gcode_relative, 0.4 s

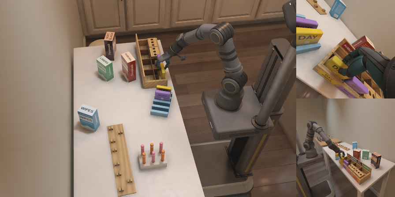R 368 -291 105, 2 0 -100, 100 0 2, 16, tips 12 24 104, 18 52 105, 3 52 105. Base. Camera 639 998 1373, -9 -64 -76, -99 14 1

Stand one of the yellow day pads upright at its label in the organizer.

G91 G1 X-0.2 Y-0.2 Z-8.1 A0.0 B0.0 C0.0 S0.8
